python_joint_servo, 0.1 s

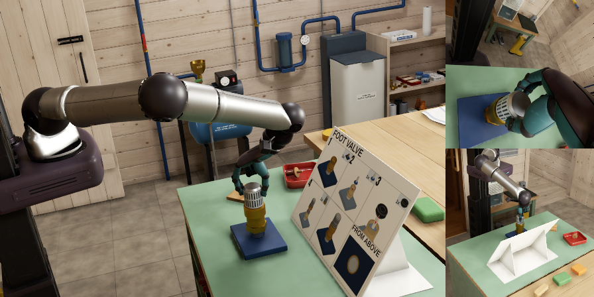R joints 51 83 60 66 141 -89 51, 487 -149 161, 0 0 -100, -65 76 0, 45, tips 17 15 124, 24 75 125, 6 75 126, -10 43 55, -22 42 50. Torso joints 898. Camera -14 -1262 805, 33 86 -39, 91 -40 -12
arm.servo_j([0.898, 1.441, 1.039, 1.158, 2.466, -1.552, 0.896])
arm.gripper.move(0.045)
arm.move_thumb(0.017, 0.015, 0.124)
arm.move_index(0.024, 0.075, 0.125)
arm.move_middle(0.006, 0.075, 0.126)
arm.move_ring(-0.010, 0.043, 0.055)
arm.move_little(-0.022, 0.042, 0.050)
torso.move(0.898)

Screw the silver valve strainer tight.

arm.servo_j([0.813, 1.444, 1.026, 1.119, 2.358, -1.677, 0.653])
arm.gripper.move(0.054)
arm.move_thumb(0.016, 0.010, 0.124)
arm.move_index(0.024, 0.082, 0.125)
arm.move_middle(0.006, 0.082, 0.126)
arm.move_ring(-0.010, 0.042, 0.057)
arm.move_little(-0.022, 0.041, 0.052)
